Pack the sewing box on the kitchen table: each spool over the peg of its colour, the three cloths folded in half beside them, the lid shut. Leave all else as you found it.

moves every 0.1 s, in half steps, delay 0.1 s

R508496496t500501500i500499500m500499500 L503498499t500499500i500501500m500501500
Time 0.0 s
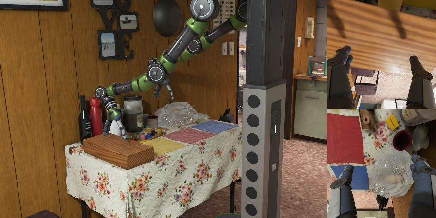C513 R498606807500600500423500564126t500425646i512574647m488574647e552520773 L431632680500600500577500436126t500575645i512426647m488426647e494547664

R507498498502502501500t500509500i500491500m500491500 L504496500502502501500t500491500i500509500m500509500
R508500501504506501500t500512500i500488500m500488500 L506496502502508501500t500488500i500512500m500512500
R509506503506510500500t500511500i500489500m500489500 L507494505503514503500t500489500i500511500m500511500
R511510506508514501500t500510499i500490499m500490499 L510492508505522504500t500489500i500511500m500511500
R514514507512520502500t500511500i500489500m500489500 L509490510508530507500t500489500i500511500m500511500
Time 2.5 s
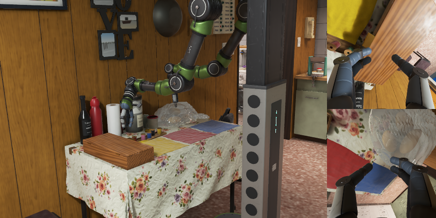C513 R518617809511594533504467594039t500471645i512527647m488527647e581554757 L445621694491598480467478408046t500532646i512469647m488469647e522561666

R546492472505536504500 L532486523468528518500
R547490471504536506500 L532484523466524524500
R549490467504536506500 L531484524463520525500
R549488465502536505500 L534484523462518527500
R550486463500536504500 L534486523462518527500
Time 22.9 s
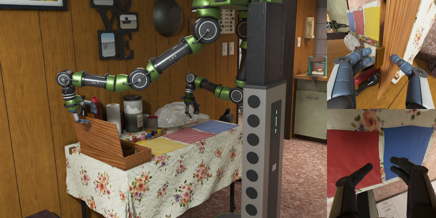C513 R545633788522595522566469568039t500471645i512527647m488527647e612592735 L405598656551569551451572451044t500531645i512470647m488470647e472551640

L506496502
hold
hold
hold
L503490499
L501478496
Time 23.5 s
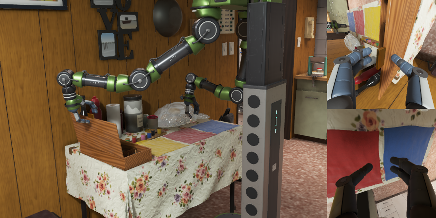C513 R545633788522595522566469568039t500471645i512527647m488527647e612592735 L406598656552569551451572451044t500531645i512470647m488470647e472552640

L500460494
L498444493499500502500
L501432498493502506500
L505428504486504514500
L514436514479508522500
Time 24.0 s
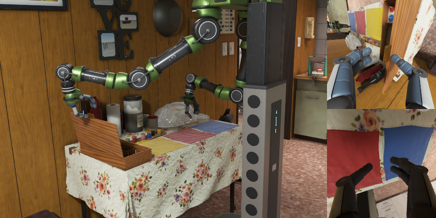C513 R545633788522595522566469568039t500471645i512527647m488527647e612592735 L405590655550571549450571450044t500531645i512470647m488470647e471551639

L523448524474510531500
L537472544470514534500
L550494561472516534500
L564518581472520534500
L570532592475524533500
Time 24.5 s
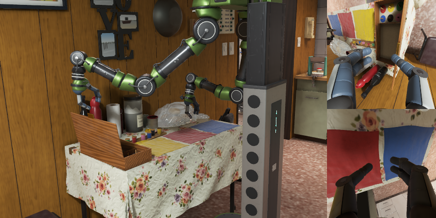C513 R545633788522595522566469568039t500471645i512527647m488527647e612592735 L411584663535589529431546444044t500531645i512470647m488470647e481563650

L576542601477526532500
L579548604480526531500
L580554606485524524500
L580558606490524520500
L578560606494524515500
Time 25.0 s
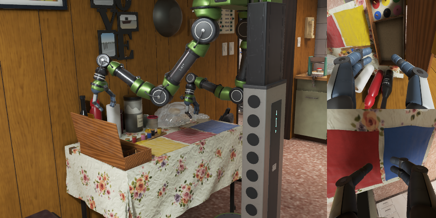C513 R545633788522595522566469568039t500471645i512527647m488527647e612592735 L425594683521597512415524453044t500531645i512470647m488470647e500577660

L578562606495524513500
L576562605496522511500
L577562608498522512500
L576562605498522512500
L578562606498524512500
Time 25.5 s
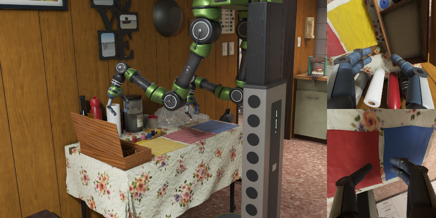C513 R545633788522595522566469568039t500471645i512527647m488527647e612592735 L438605702514599507408516465044t500531645i512470647m488470647e513583664

L576562605498524512500
L577562608498524512500
L576562605498522512500
L576562605497522514500
L576562605498522512500
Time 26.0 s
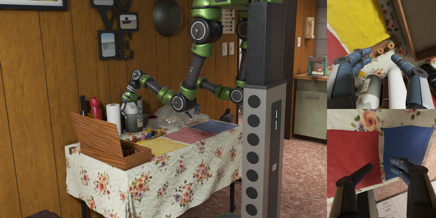C513 R545633788522595522566469568039t500471645i512527647m488527647e612592735 L453619726506600502402506481044t500531645i512470647m488470647e526586668

L578560606498524512500
L579552608499524508500
L581544609500522506500
L582538612501522503500
L584534612500522500500
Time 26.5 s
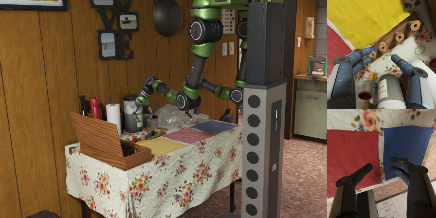C513 R545633788522595522566469568039t500471645i512527647m488527647e612592735 L468630747500600500400500496044t500531645i512470647m488470647e531585675

L584532612500522500500
L583530610500520500500
L576526599502518501500
L566522586502516501500
L554518567503514499500
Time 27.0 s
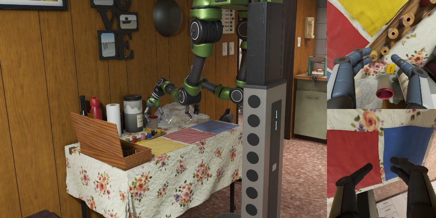C513 R545633788522595522566469568039t500471645i512527647m488527647e612592735 L482635767500600499400500509044t500531645i512470647m488470647e533582684

L541512551
L525508531501506498500
hold
hold
hold
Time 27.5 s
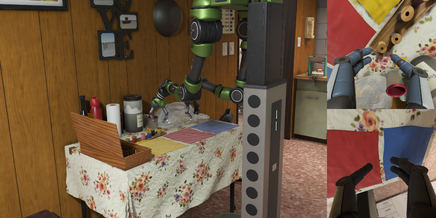C513 R545633788522595522566469568039t500471645i512527647m488527647e612592735 L489638776500600500401500514044t500531645i512470647m488470647e534578691

hold
hold
hold
L500498496
L498500495
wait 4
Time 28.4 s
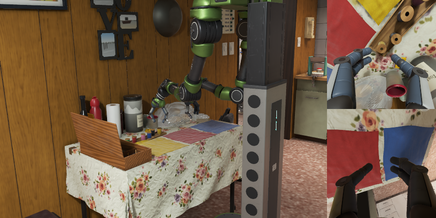C513 R545633788522595522566469568039t500471645i512527647m488527647e612592735 L488638775500600500401501514044t500531645i512470647m488470647e534578691

L499506497
L499514497
L499526497
L499536497502500501500
L499544497
L499546497
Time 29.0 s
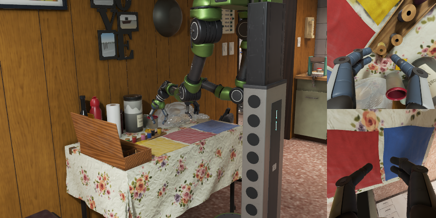C513 R545633788522595522566469568039t500471645i512527647m488527647e612592735 L488642775500600500401500514044t500531645i512470647m488470647e533578691

L499544497
L499538497
L500530496
L501522498
hold
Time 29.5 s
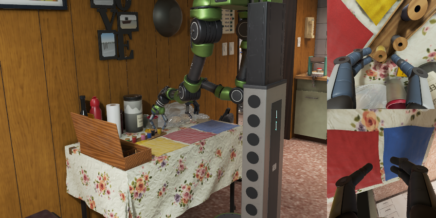C513 R545633788522595522566469568039t500471645i512527647m488527647e612592735 L488650775500600500401500514044t500531645i512470647m488470647e533577692

hold
L501500498
L501498498499500502500
hold
hold
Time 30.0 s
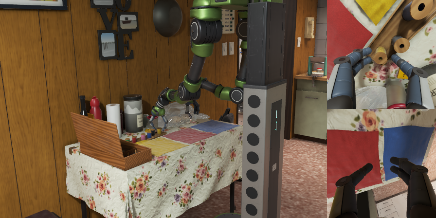C513 R545633788522595522566469568039t500471645i512527647m488527647e612592735 L488652775500600500401500514044t500531645i512470647m488470647e533577692

hold
Lt500496500i500505500m500504500
Lt500495500i500506500m500505500
Lt500495500m500505500
Lt500495500i500506500m500505500
Lt500495500i500506500m500505500
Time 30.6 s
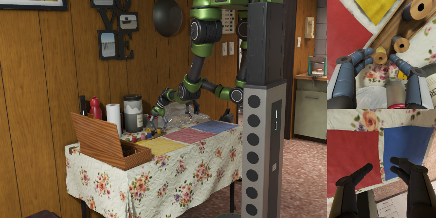C513 R545633788522595522566469568039t500471645i512527647m488527647e612592735 L488652775500600500401500514034t500526645i512475647m488475647e533577693

Lt500495500i500506500m500505500
Lt500495500i500506500m500505500
Lt500495500i500506500m500505500
Lt500495500i500506500m500505500
Lt500499499i500502499m500501499
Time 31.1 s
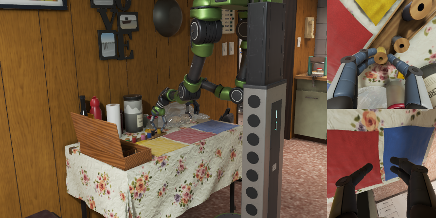C513 R545633788522595522566469568039t500471645i512527647m488527647e612592735 L488651775500600500401500514022t500520646i512482647m488480647e533577693

Lt500495498i500504498m500503499
Lt500491496i500507497m500506498
Lt500488496i500509497m500508498
Lt500489496
Li500509497
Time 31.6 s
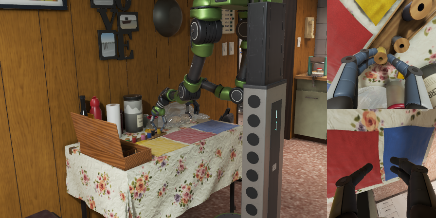C513 R545633788522595522566469568039t500471645i512527647m488527647e612592735 L488652775500600500401500514020t500519645i512483647m488481647e533577693

Lm500508497
Lt500491497
hold
hold
L501484498
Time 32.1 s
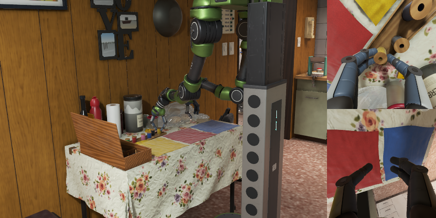C513 R545633788522595522566469568039t500471645i512527647m488527647e612592735 L488652775500600500401500514019t500518645i512483647m488481646e533577693

L501468498
L501444498
L499426491
L495410473500496500500
L490406447500490500500
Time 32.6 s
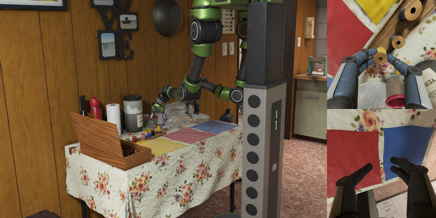C513 R545633788522595522566469568039t500471645i512527647m488527647e612592735 L488645775499600500401499514019t500518645i512483647m488481646e533578691

L481420414501482498500
L476442387501476498500
L473460371501472498500
L471468365500470500500
L470472363500470500500
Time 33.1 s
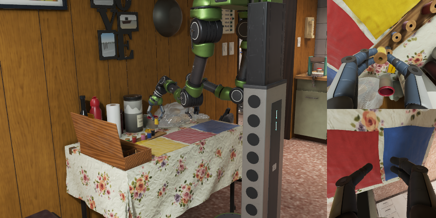C513 R545633788522595522566469568039t500471645i512527647m488527647e612592735 L484630759500600501400500503019t500518645i512483647m488481646e535585679

L470476363498470499500
L469484360498470499500
L469490360498470499500
L469496360498470499500
L468498362500470500500
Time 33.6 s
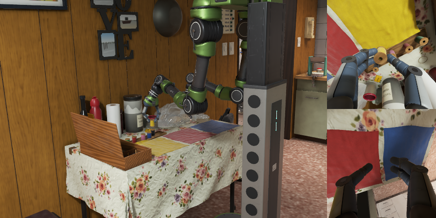C513 R545633788522595522566469568039t500471645i512527647m488527647e611592735 L477626730500600501402500480019t500518645i512483647m488481646e539591660

L468500362500470500500
L468500362497470501500
L468500362497470501500
L468500362497470501500
L469500360500472500500
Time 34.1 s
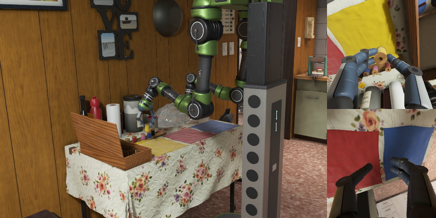C513 R545633788522595522566469568039t500471645i512527647m488527647e611592735 L472626705500600501407501462019t500518645i512483647m488481646e544592650

L469500360500472500500
L468498362500470500500
L468498362498470499500
L468500362497470501500
L469500365497472501500
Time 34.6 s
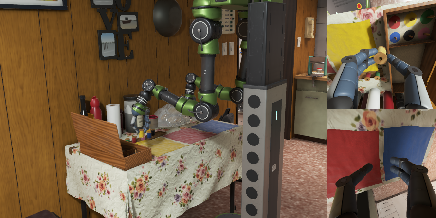C513 R545633788522595522566469568039t500471645i512527647m488527647e611592735 L464626676501600502418501443019t500518645i512483647m488481646e551593643

L471500376497474501500
L476500391497476501500
L481500414497482501500
L486500435498486499500
L491498460
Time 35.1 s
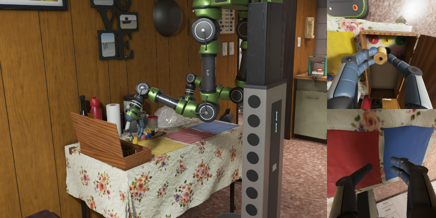C513 R545633788522595522566469568039t500471645i512527647m488527647e611592735 L459627653500600501428501431019t500518645i512483647m488481646e552593643

L497498480
hold
hold
L503498499499500502500
hold
